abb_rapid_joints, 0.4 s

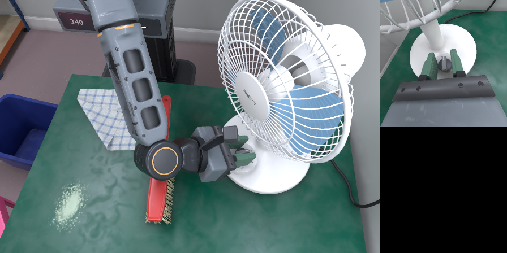R joints -27 73 59 73 73 52, 511 418 817, -38 83 -41, 91 41 -1, 30. Torso joints 467. Camera 796 362 1380, -50 -9 -86, -14 99 -2
MoveAbsJ [-26.6,72.8,58.9,72.8,72.9,52.1], vmax, fine, tool0;
g_MoveTo 30.3;
Set_torso [467.3];

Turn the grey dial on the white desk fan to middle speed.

MoveAbsJ [-27.7,64.3,76.6,88.1,58.5,47.0], vmax, fine, tool0;
g_MoveTo 21.0;
